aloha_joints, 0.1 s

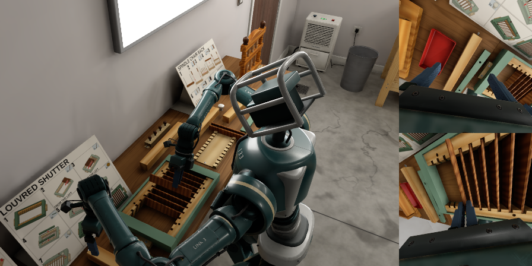R joints 101 19 -103 113 -85 51 -87, 354 74 114, 0 45 -89, -1 -89 -45, 6. L joints 112 77 -101 103 -83 99 -139, 410 413 186, 1 0 -100, 26 -97 0, 110. Torso joints 378. Base. Camera -104 829 1075, 34 -70 -63, -89 -46 3
[1.952, 1.341, -1.757, 1.797, -1.447, 1.727, -2.420, 1.00, 1.755, 0.338, -1.797, 1.973, -1.489, 0.888, -1.522, 0.05, 0.378, 0.000, 0.000, 0.000]

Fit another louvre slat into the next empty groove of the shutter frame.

[1.948, 1.343, -1.759, 1.799, -1.449, 1.720, -2.419, 1.00, 1.705, 0.223, -1.823, 1.884, -1.583, 0.810, -1.461, 0.00, 0.381, 0.000, 0.000, 0.000]
